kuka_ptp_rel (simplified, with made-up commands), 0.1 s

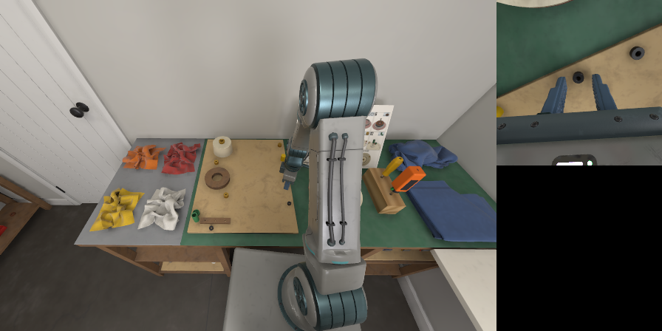R joints -14 32 -11 123 14 26 96, 475 32 41, 0 0 -100, -97 25 0, 35. Torso joints 529. Base. Camera 0 158 716, 64 7 -77, 10 -99 0

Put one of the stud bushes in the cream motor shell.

PTP_REL {A1 0.27, A2 0.43, A3 0.15, A4 -0.19, A5 0.11, A6 -0.23, A7 -0.22}
GRIP(27.2)
